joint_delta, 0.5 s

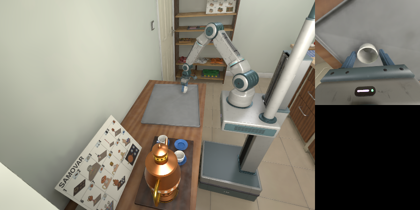R joints 43 44 10 110 -13 21 -10, 474 -284 44, 10 -3 -99, 25 97 0, 71. Torso joints 565. Camera 304 965 827, 27 -75 -61, -96 -28 -8

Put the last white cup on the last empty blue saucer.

R500500500500500500500460
